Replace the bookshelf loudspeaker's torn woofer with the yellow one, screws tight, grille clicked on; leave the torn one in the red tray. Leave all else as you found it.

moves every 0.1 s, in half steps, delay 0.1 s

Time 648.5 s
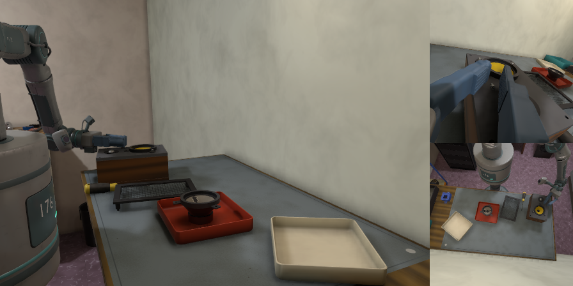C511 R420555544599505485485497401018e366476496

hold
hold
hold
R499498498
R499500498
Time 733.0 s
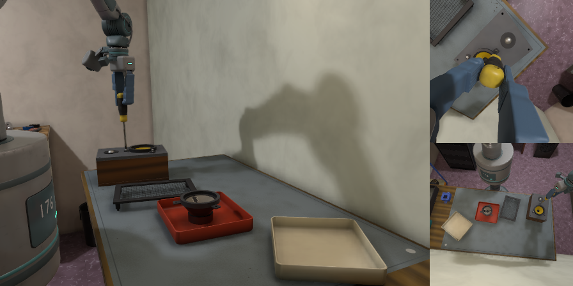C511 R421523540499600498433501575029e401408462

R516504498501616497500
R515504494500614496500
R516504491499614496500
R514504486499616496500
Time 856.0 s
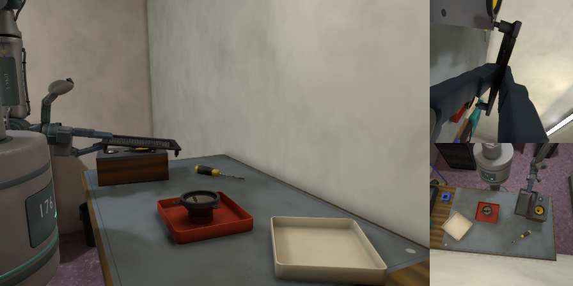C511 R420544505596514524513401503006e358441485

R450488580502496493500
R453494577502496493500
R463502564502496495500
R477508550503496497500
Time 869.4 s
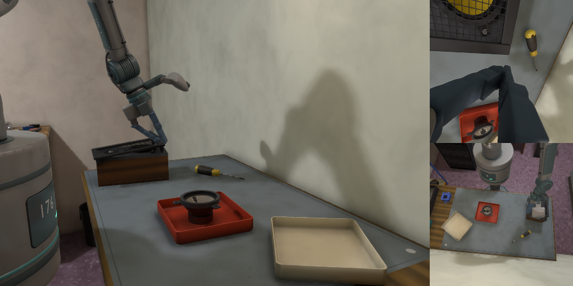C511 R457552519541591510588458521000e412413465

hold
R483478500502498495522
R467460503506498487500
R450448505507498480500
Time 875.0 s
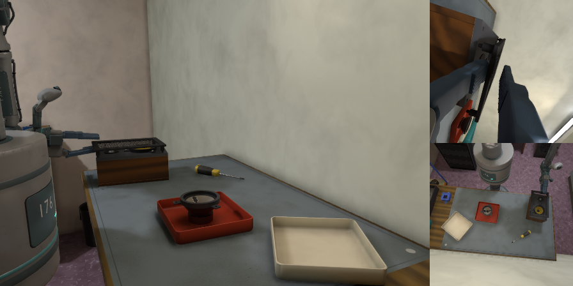C511 R401549533592511538510401504022e350451486

hold
R499498498500500500478
R499496498
hold
hold
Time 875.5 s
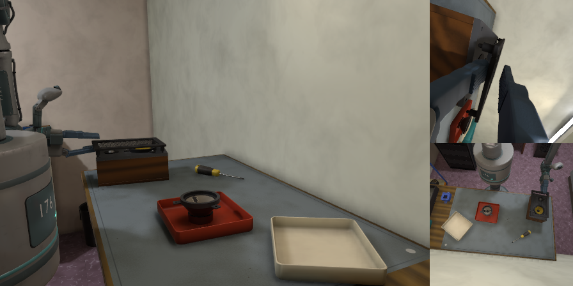C511 R401549533592511538510401504022e350451486

hold
hold
hold
R501496497
R501494497
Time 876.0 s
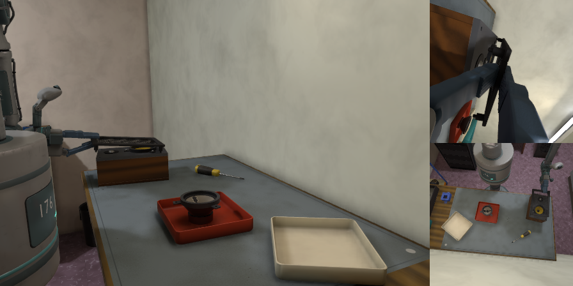C511 R401549533592511538510401504006e350451486

R501492497
R499488498
R499486498
R499486498
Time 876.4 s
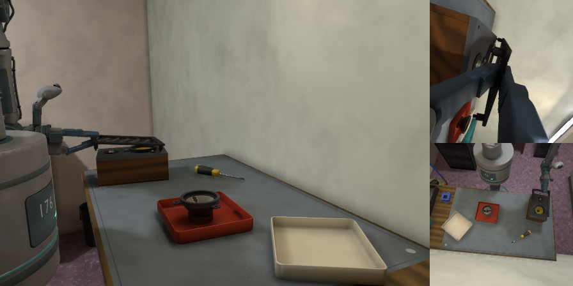C511 R401547533592511538510401504006e350449485

R501488497
R501490497501500497500
hold
hold
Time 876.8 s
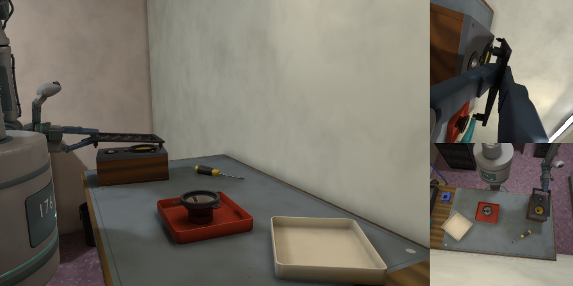C511 R401546532592511538510401504006e350448485

hold
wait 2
R503500503500502500500
R505502507499504498500
R506502509501506497500
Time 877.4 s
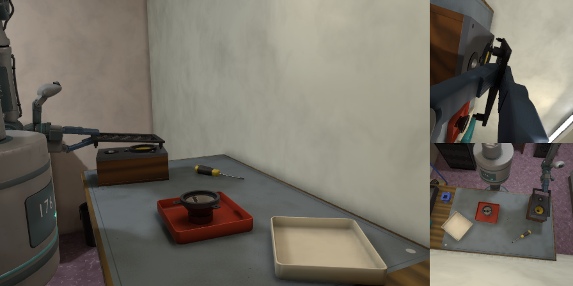C511 R402546533592510537510401504006e350448485

R504502511501506497500
R505502513501506497500
R507504512501506497500
R507504512501506497500
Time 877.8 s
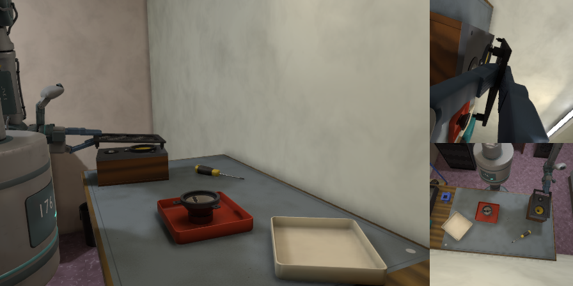C511 R403547536594509533508400503006e351451487

R507504512501506497500
R506504509501506497500
R505504507501504497500
R501504504
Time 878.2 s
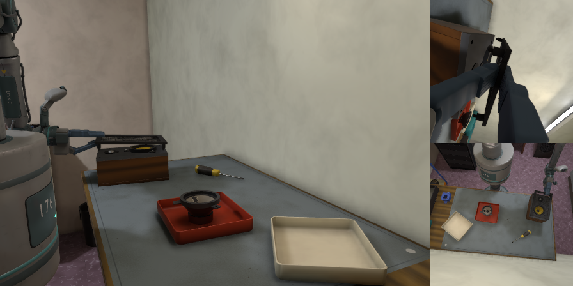C511 R404549538596507528507400502006e352456488

R500504500
R499502498
R499502498
hold
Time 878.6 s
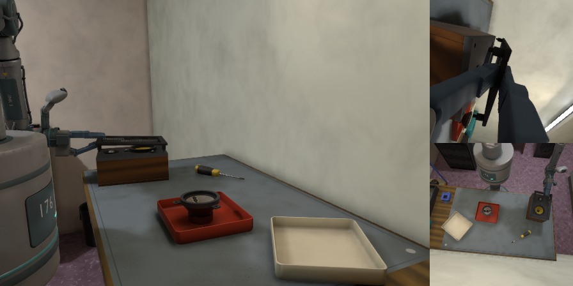C511 R404550539596507528506400502006e353457489

R501498497499502498500
hold
hold
hold
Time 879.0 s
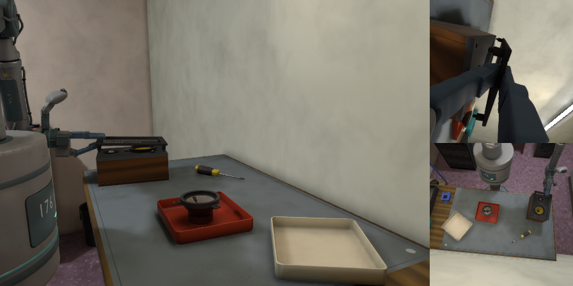C511 R404550539596506527506400502006e353458489

hold
R500498500
R500500500
hold
R501500497502498499500
R501500497
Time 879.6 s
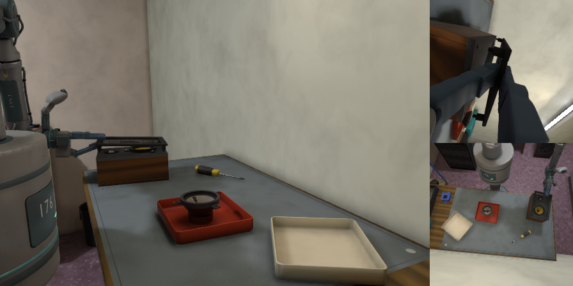C511 R404551539596506527506400502006e353459489

R501500497500500500500
R499500498
R501496497
R501496497
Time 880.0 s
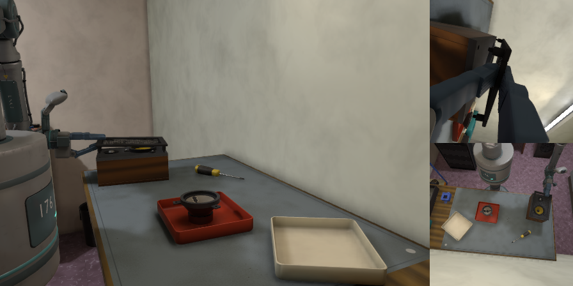C511 R404551539596506528506400502006e353459489

hold
hold
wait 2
R499500498500500504510
R499502496498500507506
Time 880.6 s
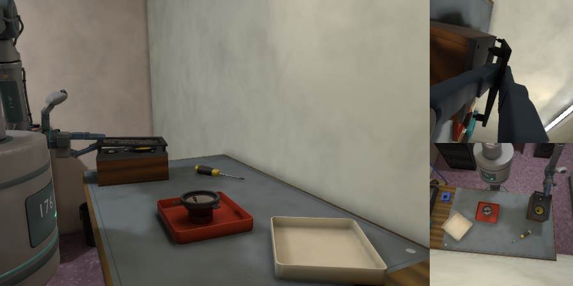C511 R405551539596506528506400502006e353459489

R499502496497500508500
R499502498497500510500
R499502498497500510500
R499502496497500510500
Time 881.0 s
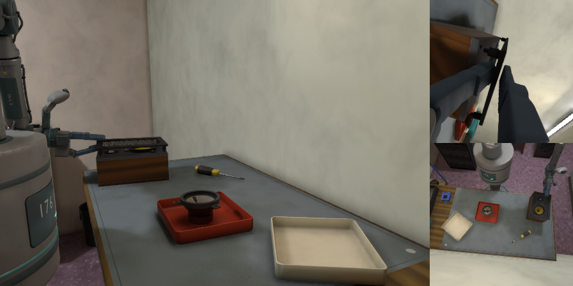C511 R404552539595512528511401503012e353456489

R499502496497500510500
R499502498498500507500
R499500498500500504500
hold
